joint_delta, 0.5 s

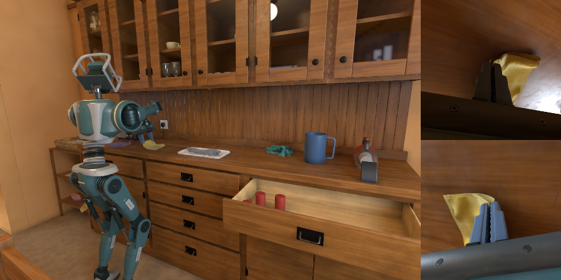R joints 96 -13 -107 70 -83 90 -109, 424 87 242, 5 -28 -96, -18 94 -28, 3. L joints 81 33 -85 81 92 -74 -123, 545 110 239, 5 -29 -96, 17 -94 29, 3. Torso joints 438. Base. Camera -845 -1265 599, 85 49 -20, 50 -87 -3

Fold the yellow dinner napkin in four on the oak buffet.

R453484510472483426499497 L499514461504461474500502
